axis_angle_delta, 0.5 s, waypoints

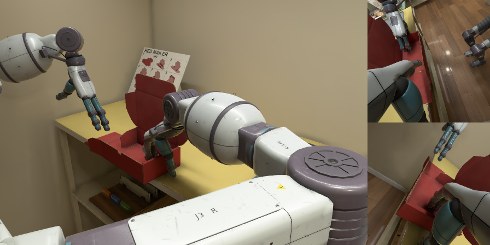R 687 114 876, 10 -5 -99, 12 99 -4, 87, tips 21 4 154, 30 111 155, 6 111 155. L 592 459 981, -18 37 -91, -22 89 40, 119, tips 13 37 139, 38 -178 119, 6 -190 125. Base. Camera 141 -510 1377, 66 64 -40, 70 -72 0

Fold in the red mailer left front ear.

right position: 0.0 0.1 -1.2; rotation: -0.99 0.10 0.03 2.4; gripper: 9.1; thumb: 0.0 0.0 0.0; index: 0.2 0.9 -0.1; middle: 0.0 0.0 0.0
left position: -4.6 4.2 -4.8; rotation: -0.28 0.94 -0.17 4.0; thumb: 0.0 0.0 0.0; index: 0.0 0.0 0.0; middle: -0.1 0.1 0.1
base: 0.0 0.0 0.0
